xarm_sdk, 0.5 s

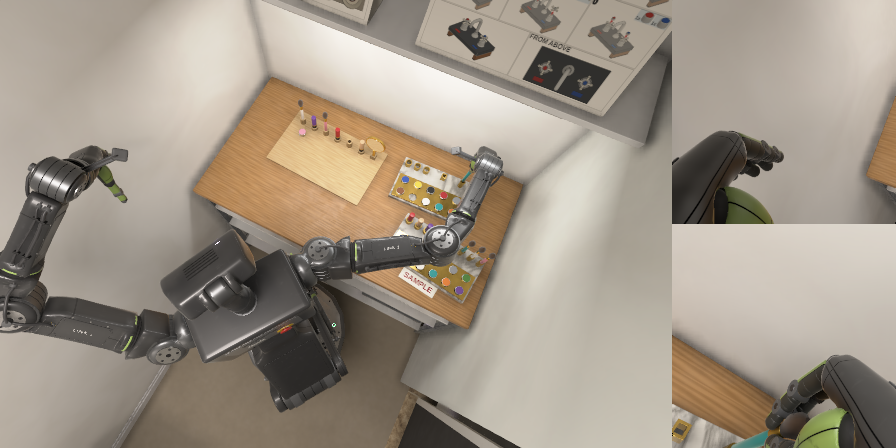R 116 -852 166, 1 0 -100, 52 -86 0, 3, tips 15 37 124, 23 54 125, 6 56 125, -10 43 56, -22 42 51. L 400 128 535, 0 0 -100, -100 0 0, 96, tips 15 12 123, 21 -106 124, 4 -106 125, -13 -107 122, -28 -104 102. Base. Camera -180 -152 1304, 28 -15 -95, -48 -88 0
right.set_servo_cartesian([116.0, -852.5, 166.3, 180.0, -0.5, 31.2])
right.set_gripper_position(24)
right.move_thumb(15.5, 36.9, 123.9)
right.move_index(23.4, 53.6, 125.1)
right.move_middle(5.8, 55.7, 124.8)
right.move_ring(-10.0, 43.0, 55.9)
right.move_little(-21.9, 42.2, 50.7)
left.set_servo_cartesian([399.6, 128.3, 535.1, -180.0, -0.2, -90.2])
left.set_gripper_position(850)
left.move_thumb(15.0, 12.0, 123.1)
left.move_index(21.1, -105.6, 124.2)
left.move_middle(4.0, -106.2, 125.3)
left.move_ring(-12.5, -106.9, 121.5)
left.move_little(-28.1, -104.4, 102.2)
base.move(0.0, 0.0, 0.0)

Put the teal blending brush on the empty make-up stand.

right.set_servo_cartesian([114.5, -853.2, 160.5, 180.0, -0.5, 31.2])
right.set_gripper_position(3)
right.move_thumb(15.8, 50.0, 119.5)
right.move_index(21.8, 46.8, 122.5)
right.move_middle(5.5, 48.1, 121.1)
right.move_ring(-10.1, 43.3, 55.8)
right.move_little(-21.2, 41.4, 51.4)
